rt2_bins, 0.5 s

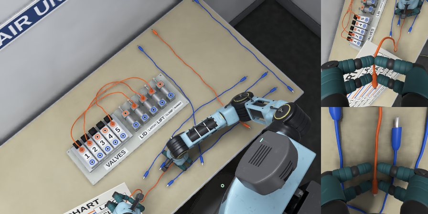R 360 -1 -8, 1 1 -100, 100 -8 1, 7, tips 19 -11 109, 19 12 109, -19 13 109, -19 -12 109. L 388 269 301, 43 -35 -83, -90 -15 -41, 0, tips 19 6 108, 19 -7 108, -19 -11 108, -19 11 107. Base. Camera 154 288 1703, 22 -25 -94, -82 -57 -4

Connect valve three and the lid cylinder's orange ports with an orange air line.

0 128 128 128 128 128 128 255 128 133 128 128 124 127 128 131 127 128 125 127 128 128 128 128 128 128 255 128 128 128 128 128 128 128 128 128 128 128 128 128 128 128
